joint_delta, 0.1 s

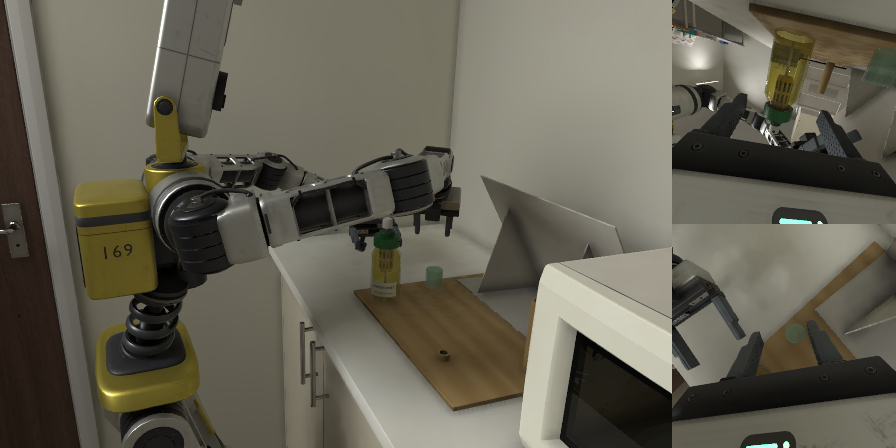R joints 102 13 -103 64 -72 55 -5, 607 21 1065, 31 43 -85, 80 -60 -1, 58. L joints 84 30 -115 49 7 88 -114, 510 105 1020, -30 -94 -14, 95 -31 0, 92. Torso joints 444. Base. Camera -68 -926 1428, 39 87 -30, 91 -41 1

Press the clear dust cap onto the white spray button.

R432487519443507477378500
